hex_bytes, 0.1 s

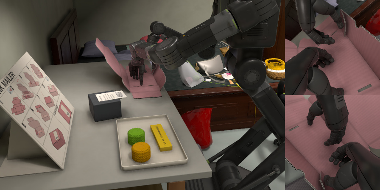R 20 489 1505, 20 98 8, -91 22 -36, 35, tips 15 22 124, 21 73 126, 4 73 126, -13 73 121, -27 75 109. L -28 516 1401, -1 100 1, 14 1 -99, 69, tips 15 -5 124, 21 -88 125, 4 -89 126, -12 -89 122, -27 -90 109. Base. Camera 1333, -1 40 92, 100 3 0

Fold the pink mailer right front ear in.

7F480872E800800800A0A8008008008008008008008008008008008008008008008008008008008008006EE800800800800800800800800800800800800800800800800800800
